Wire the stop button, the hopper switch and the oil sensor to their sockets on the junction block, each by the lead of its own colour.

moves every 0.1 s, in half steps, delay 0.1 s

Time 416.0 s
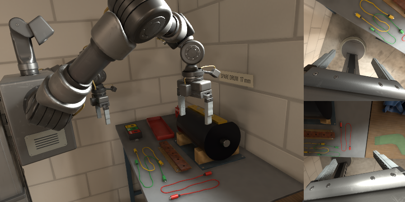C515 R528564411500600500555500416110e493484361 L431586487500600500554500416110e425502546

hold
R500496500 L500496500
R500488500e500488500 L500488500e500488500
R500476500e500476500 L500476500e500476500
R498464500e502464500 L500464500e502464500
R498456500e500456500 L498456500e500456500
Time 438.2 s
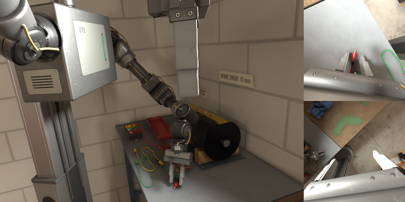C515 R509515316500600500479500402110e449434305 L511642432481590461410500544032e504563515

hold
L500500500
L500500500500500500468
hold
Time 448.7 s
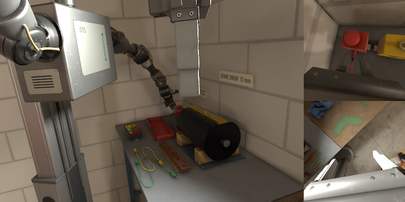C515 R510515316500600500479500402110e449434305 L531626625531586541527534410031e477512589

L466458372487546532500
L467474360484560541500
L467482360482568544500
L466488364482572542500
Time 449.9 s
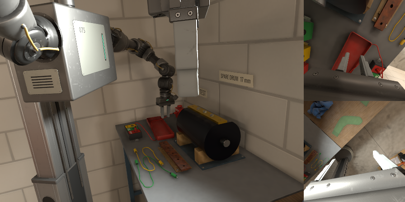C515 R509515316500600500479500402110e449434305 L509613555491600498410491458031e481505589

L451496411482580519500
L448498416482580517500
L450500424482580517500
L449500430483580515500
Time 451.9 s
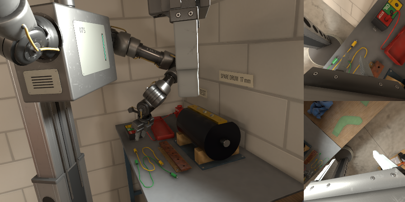C515 R509515316500600500479500402110e449434305 L471619499476589538578495562031e531531505

L474548422500562506500e446538344
L478548436501538504500
L485542456
L494526483
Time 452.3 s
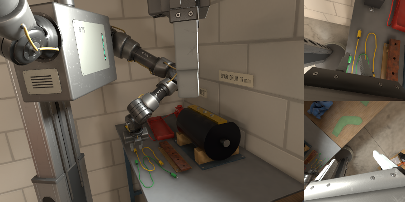C515 R509515315500600500479500402110e449434305 L466628484489588546597500525031e522539475

L499512496498500500500
hold
L500500500
hold
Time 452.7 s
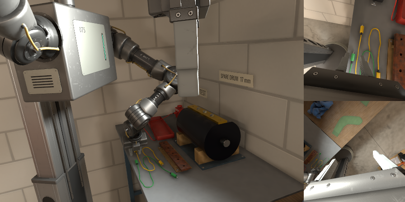C515 R509515316500600500479500402110e449434305 L466631482489588546597500523031e520541473

hold
hold
L498520500500498500494
L498542499
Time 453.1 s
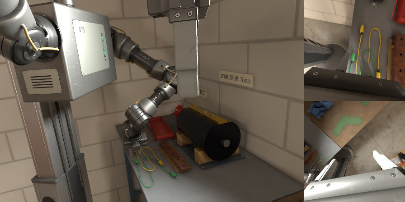C515 R509515315500600500479500402110e449434305 L465631482489588546597500524031e520541474

L495552497
L497546497
L497538497
L500532500
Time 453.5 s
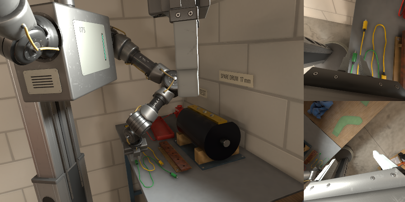C515 R509515316500600500479500402110e449434305 L465640481488588546597500524025e517546474

L498518500
hold
L500504500498500500474
hold
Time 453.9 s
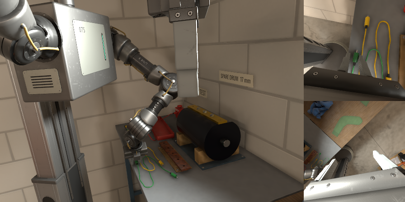C515 R509515316500600500479500402110e449434305 L465643481489588546597500524026e515548475

hold
hold
hold
hold
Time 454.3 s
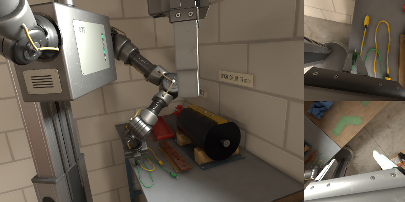C515 R509515316500600500479500402110e449434305 L465643481489588546597499524014e515548475

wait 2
L503484512
L513462526500496500500
L529436550499480496500
L539424564500462494500
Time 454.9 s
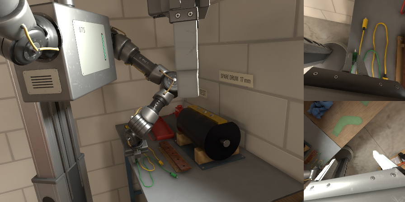C515 R509515315500600500479500402110e449434305 L466640483489588545597500525013e518546477

L546422577501442489500
L547426579502428485500e560418642
L544436576502420483500e544416652
L537444567504416483500e519430666
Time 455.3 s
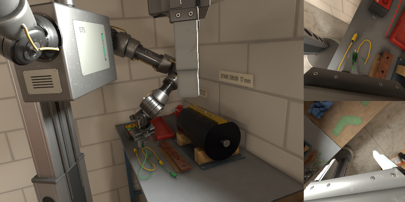C515 R509515316500600500479500402110e449434305 L474626497480589540582493556013e530532499

L531452558504416483500e495444668
L528458555506418482500e481448653
L530464552506418484500
L528468547508420483500e459454634
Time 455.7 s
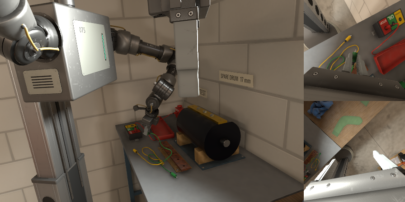C515 R509515316500600500479500402110e449434305 L481615509472592528537484591013e531520531

L528468545508418483500e445460627
L524470546508418483500e438462615
L524474546509418485500
L526474545509418485500
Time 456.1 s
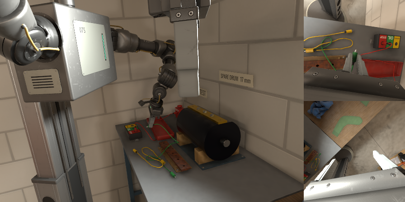C515 R509515316500600500479500402110e449434305 L487609518469594516481478596014e521511556

L528476545509420485500
L528476545508418483500
L528480545508418483500
L528480545508418483500
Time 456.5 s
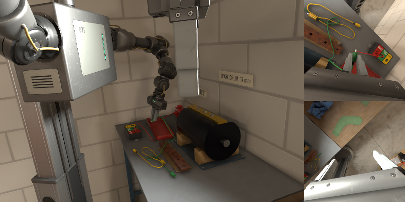C515 R509515316500600500479500402110e449434305 L492604527473596505431477569014e507503573

L530482544507418486500
L530484544506418484500
L532488544506418484500
L532492544504418484500
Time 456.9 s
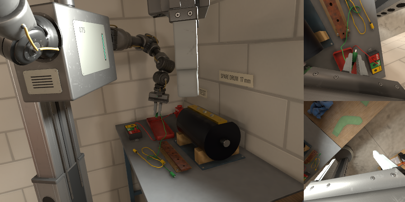C515 R509515316500600500479500402110e449434305 L498601536483598497403484520014e492498585

L534494543504418483500
L534496543501418481500
L534500543501418481500
L535504543499418480500
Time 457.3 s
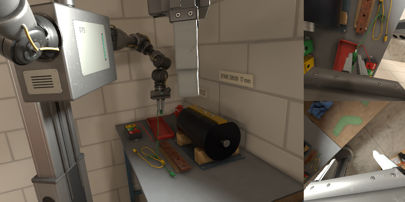C515 R509515316500600500479500402110e449434305 L504599544497600494407495465014e479496591

L537508540499420480500
L539512542499420478500
L546518542496418476500
L548526544493420473500
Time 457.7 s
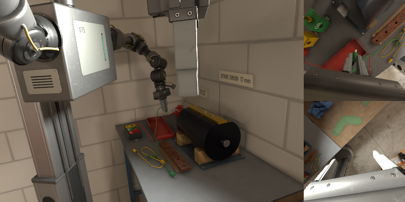C515 R509515316500600500479500402110e449434305 L511601553514599496440506420014e471494594

L556540544493420471500
L565554544492422469500
L574574541490428469500
L580590540491436471500
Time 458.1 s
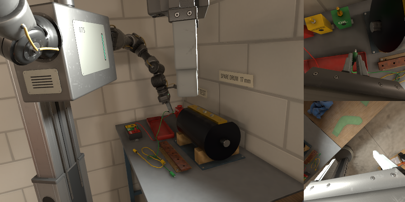C515 R509515316500600500479500402110e449434305 L522608561532595505492508401014e472496593

L581596533492452477500
L574590523496468483500
L562572515498484490500
L543550508
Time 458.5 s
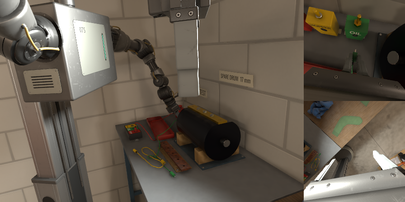C515 R509515316500600500479500402110e449434305 L537626569544589513528501404014e487508586

L524524504
hold
L500500500500500500500
hold
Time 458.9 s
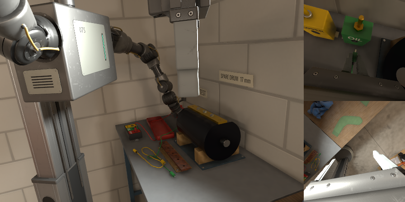C515 R509515316500600500479500402110e449434305 L543633570545588514530500405014e491514582

hold
hold
L511500512
L524502523
L529500524
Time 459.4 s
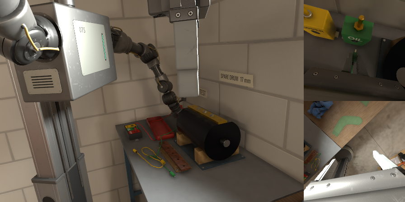C515 R509515316500600500479500402110e449434305 L544633570545588514530500405014e492514582

L522500513e513500493
L518500508
L517500504
L520498505
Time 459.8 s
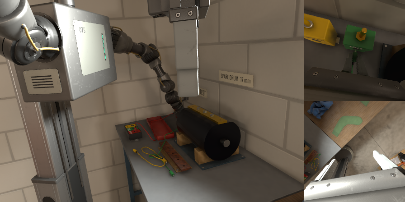C515 R509515316500600500479500402110e449434305 L548633574545588514530500405014e494514581

L525498508
hold
hold
hold
